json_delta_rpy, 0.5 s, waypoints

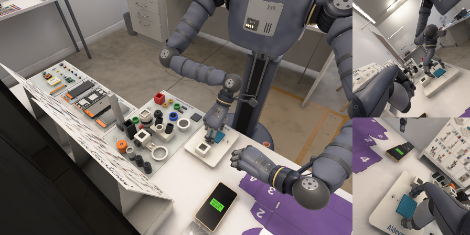R 441 23 35, -2 1 -100, 100 -7 -2, 64, tips 15 7 125, 24 86 125, 7 86 125, -10 41 62, -22 40 55. L 571 167 147, -11 -49 -87, 18 85 -50, 0, tips 21 -44 80, 18 -47 124, 6 -44 74, -10 -40 66, -22 -39 60. Base. Camera 942 232 754, -50 -42 -75, -59 80 -5

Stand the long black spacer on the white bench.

{"right": {"position": {"x": 1.3, "y": -2.1, "z": 13.5}, "grip": 0.58, "thumb": {"thumb_x": 0.0, "thumb_y": 3.9, "thumb_z": 0.0}, "index": {"index_x": 0.0, "index_y": -5.0, "index_z": 0.0}, "middle": {"middle_x": 0.0, "middle_y": -5.0, "middle_z": 0.0}, "ring": {"ring_x": 0.0, "ring_y": -0.8, "ring_z": 3.8}, "little": {"little_x": 0.9, "little_y": -1.3, "little_z": 4.2}}, "left": {"thumb": {"thumb_x": 0.5, "thumb_y": -0.7, "thumb_z": 0.8}, "index": {"index_x": -0.2, "index_y": -1.3, "index_z": 0.8}, "middle": {"middle_x": 0.0, "middle_y": 0.3, "middle_z": -0.1}, "ring": {"ring_x": -0.1, "ring_y": -0.1, "ring_z": 0.2}, "little": {"little_x": 0.2, "little_y": -0.1, "little_z": 0.6}}}
